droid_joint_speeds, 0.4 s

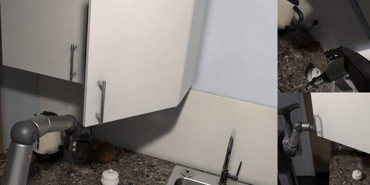R joints 161 -4 -3 93 3 -24 2, 589 -156 1167, 12 -2 -99, 99 -7 13, 81, tips 13 -10 103, 18 89 104, 3 90 105, -11 90 102. Torso joints 787. Camera -788 -832 2098, 88 27 -39, 33 -94 10

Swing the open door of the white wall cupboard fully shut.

[0.23, 0.12, -0.25, 0.48, -0.07, 0.89, -0.06, 0.00, 0.000, 0.000, 0.000, 0.000, 0.000, 0.000, 0.000, 0.000, 0.000, 0.000, 0.000, 0.000, 0.000]
